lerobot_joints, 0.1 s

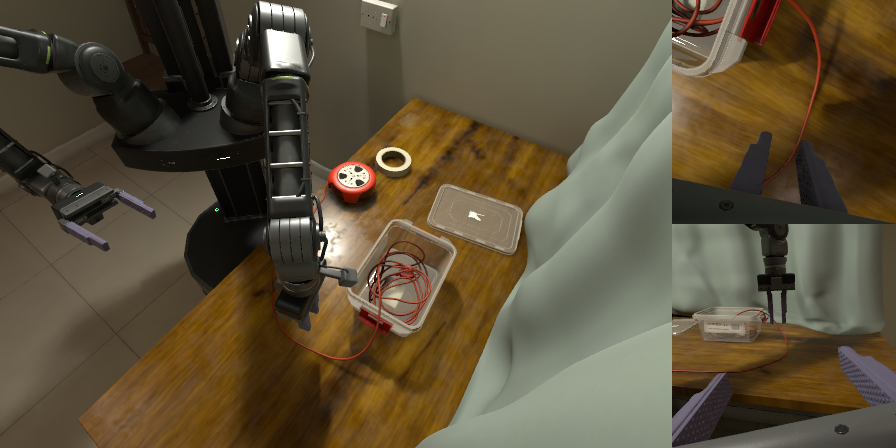R joints 28 33 -14 141 87 75 -20, 410 -127 158, 57 81 -12, 81 -54 23, 110. L joints -1 50 -7 68 -17 59 65, 649 248 103, 6 1 -100, 87 -50 4, 28. Torso joints 537. Camera 895 267 742, -59 9 -80, 15 99 0
{"right_j1.pos": 27.6, "right_j2.pos": 33.2, "right_j3.pos": -14.5, "right_j4.pos": 141.2, "right_j5.pos": 86.9, "right_j6.pos": 75.2, "right_j7.pos": -19.5, "right_grip.pos": 100, "left_j1.pos": -0.9, "left_j2.pos": 50.4, "left_j3.pos": -7.3, "left_j4.pos": 67.5, "left_j5.pos": -17.4, "left_j6.pos": 58.7, "left_j7.pos": 64.7, "left_grip.pos": 25, "t1.pos": 537.0}

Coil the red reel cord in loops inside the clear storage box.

{"right_j1.pos": 27.7, "right_j2.pos": 33.3, "right_j3.pos": -14.5, "right_j4.pos": 141.1, "right_j5.pos": 86.8, "right_j6.pos": 75.2, "right_j7.pos": -19.5, "right_grip.pos": 100, "left_j1.pos": 0.4, "left_j2.pos": 62.1, "left_j3.pos": -5.5, "left_j4.pos": 54.5, "left_j5.pos": -17.1, "left_j6.pos": 62.6, "left_j7.pos": 58.9, "left_grip.pos": 25, "t1.pos": 537.1}
